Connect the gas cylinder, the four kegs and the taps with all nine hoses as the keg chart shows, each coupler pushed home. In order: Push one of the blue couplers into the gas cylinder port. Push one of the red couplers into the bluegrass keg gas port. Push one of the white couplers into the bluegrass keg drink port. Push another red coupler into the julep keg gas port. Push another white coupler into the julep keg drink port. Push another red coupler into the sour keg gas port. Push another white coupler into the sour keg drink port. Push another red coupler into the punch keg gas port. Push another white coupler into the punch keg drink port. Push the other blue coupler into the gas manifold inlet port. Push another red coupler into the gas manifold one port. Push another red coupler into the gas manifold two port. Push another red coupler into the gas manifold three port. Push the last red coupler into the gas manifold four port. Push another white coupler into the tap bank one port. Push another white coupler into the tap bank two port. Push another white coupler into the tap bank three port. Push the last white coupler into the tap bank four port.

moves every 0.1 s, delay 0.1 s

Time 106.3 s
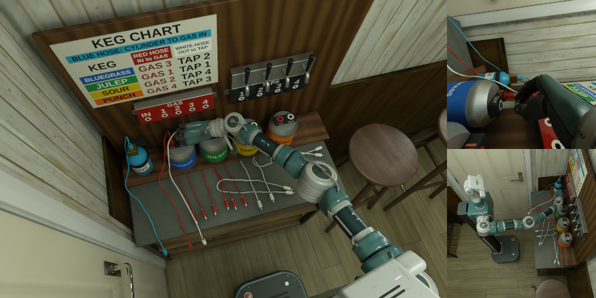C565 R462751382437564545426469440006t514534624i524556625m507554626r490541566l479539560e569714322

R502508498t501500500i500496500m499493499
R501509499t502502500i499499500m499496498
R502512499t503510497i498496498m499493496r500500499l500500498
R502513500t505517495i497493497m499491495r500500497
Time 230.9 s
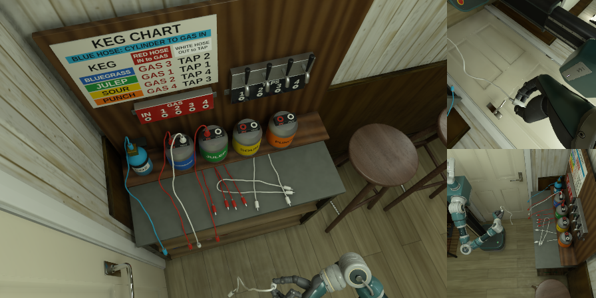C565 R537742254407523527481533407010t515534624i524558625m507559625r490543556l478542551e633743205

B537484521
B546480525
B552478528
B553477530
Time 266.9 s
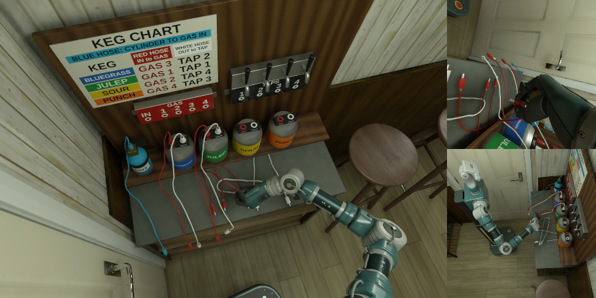C565 R517778336435559547449512415010t514534624i523558625m506560624r490543556l478542551e620739283

R506472503502488514500
R506465504502489512500
R506461505502491510500
R506460505502492507500
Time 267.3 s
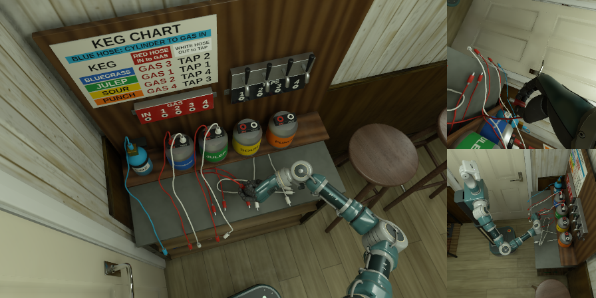C565 R519764337419545537461506408010t514534624i523558625m506560624r490543556l478542551e620738284

R505461505502494505500
R504460505502495504500
R504460505502496502500
R504459505502497501500
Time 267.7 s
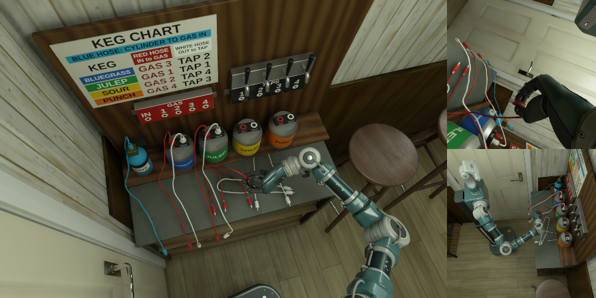C565 R521748340414540532468507405010t514534624i523558625m506560624r490543556l478542551e620733287

R504460505502498501500
R504460505502498501500
R504459505e496489510
R504459505502499500500
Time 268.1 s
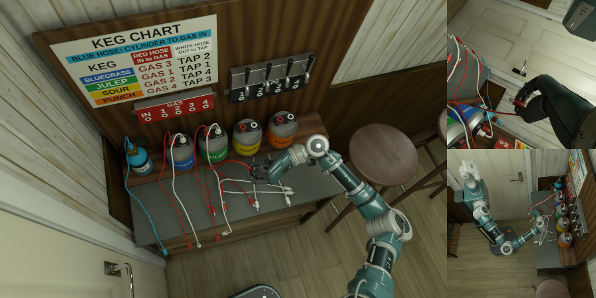C565 R524729343413538531471509405010t514534624i523558625m506560624r490543556l478542551e620728291

R503460505502499499500
R504459506
R504459505501500498500
R503459505502500498500
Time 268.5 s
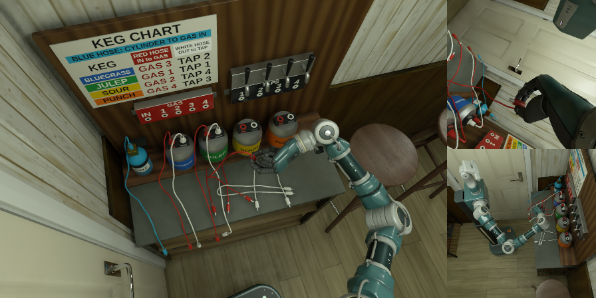C565 R525715345413539531471511405010t514534624i523558625m506560624r490543556l478542551e618721296

R503459505502500498500
R503459505502501498500
R503459505502501497500
R503459505502501497500
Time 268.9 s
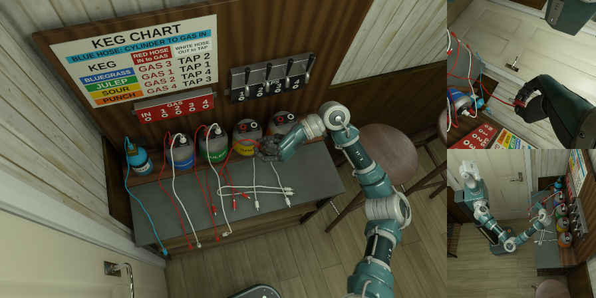C565 R527696348415542533471515405010t514534624i523558625m506560624r490543556l478542551e615713302

R503459505502501497500
R502459505502501497500
R502459505502501497500
R503460505502502497500
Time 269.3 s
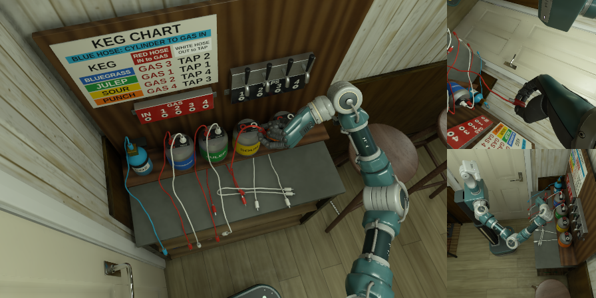C565 R529680351418545535471519406010t514534624i523558625m506560624r490543556l478542551e609703307

R503461504502502497500
R503465503502502497500
R501478501501501498500
hold
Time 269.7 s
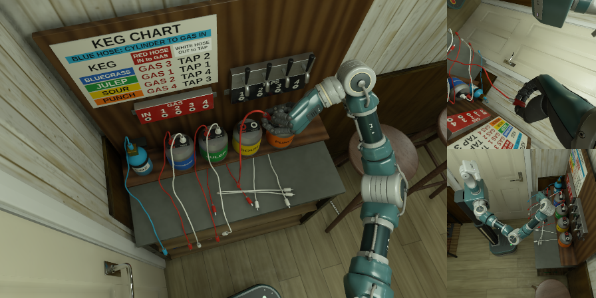C565 R530669353420547537469521407010t514534624i523558625m506560624r490543556l478542551e605693310

hold
R499500499
hold
hold
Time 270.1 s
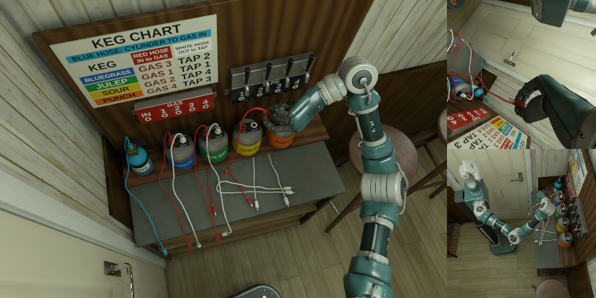C565 R530669353420547537469521407010t514534624i523558625m506560624r490543556l478542551e605693310

hold
hold
hold
hold
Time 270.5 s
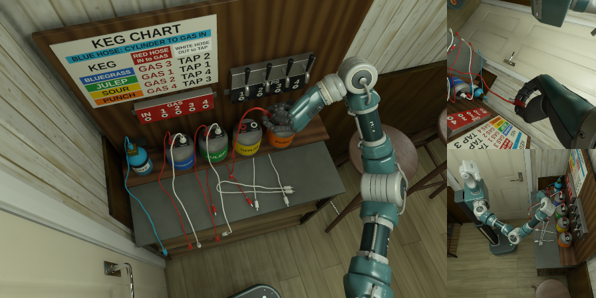C565 R530669353420547537469521407010t514534624i523558625m506560624r490543556l478542551e605693310

hold
hold
hold
hold
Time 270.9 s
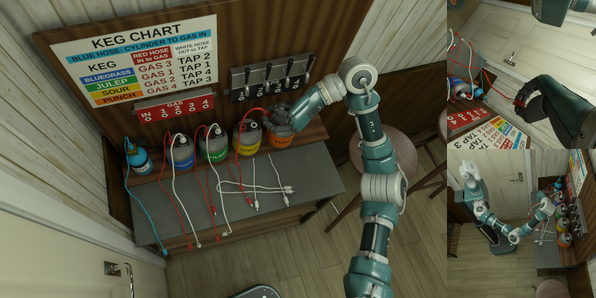C565 R530669353420547537469521407010t514534624i523558625m506560624r490543556l478542551e605693310

hold
hold
hold
hold
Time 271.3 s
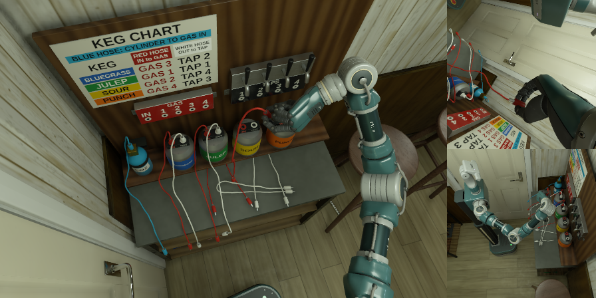C565 R530669353420547537469521407010t514534624i523558625m506560624r490543556l478542551e605693310

hold
hold
hold
hold
